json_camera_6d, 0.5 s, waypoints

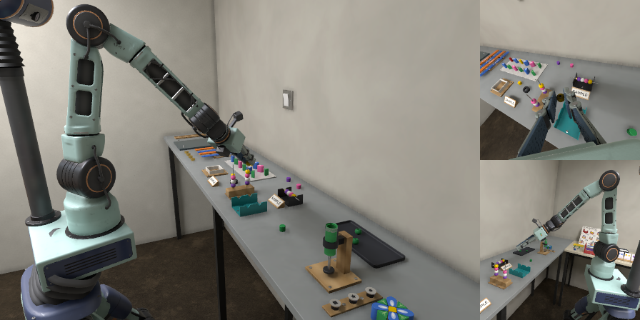R 26 -2 1118, 45 41 79, 83 13 -54, 19. Base. Camera 516, -3 -96 -30
{"arm": {"position": [0.026, -0.002, 1.118], "rotation": [0.326, -0.902, 0.282, 0.830, 0.131, -0.542], "gripper": 0.019}, "base": [0.000, 0.000, 0.000]}

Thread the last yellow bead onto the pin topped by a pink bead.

{"arm": {"position": [-0.037, 0.003, 1.171], "rotation": [0.156, -0.910, 0.384, 0.961, 0.049, -0.273], "gripper": 0.013}, "base": [0.000, 0.000, 0.000]}
